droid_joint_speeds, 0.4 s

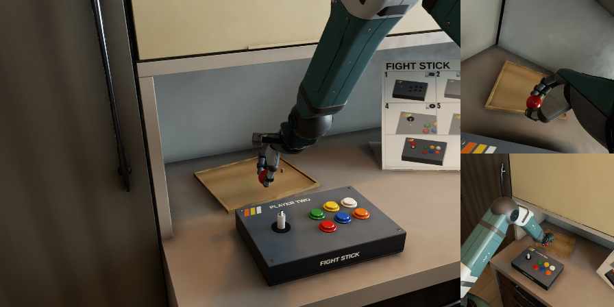R joints 18 49 97 -12 20, 690 -180 81, 22 14 -96, 82 -56 11, 28, tips 15 24 124, 24 67 125, 6 68 125. Torso joints 616. Camera 78 362 519, 73 -53 -42, -60 -80 -4

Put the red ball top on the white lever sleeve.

[-0.07, -0.54, 0.87, -0.34, 0.02, 0.86, 0.000, 0.000, 0.000, 0.000, 0.000, 0.000, 0.000, 0.000, 0.000, 0.000]
